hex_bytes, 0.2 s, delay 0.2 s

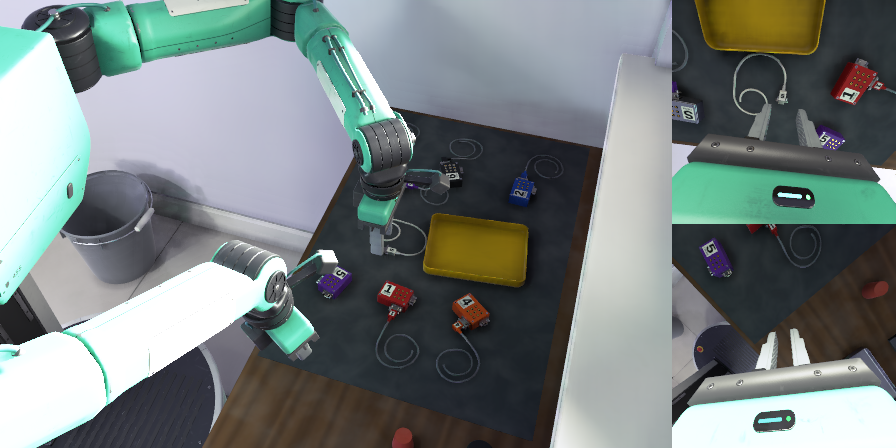R -93 842 539, 19 97 16, 63 0 -77, 20. L 39 901 786, 0 100 -1, -35 -1 -94, 38. Camera 941, -3 74 67, 100 4 0

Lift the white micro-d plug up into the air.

8017FF800800800800D278037EC802800800800A80
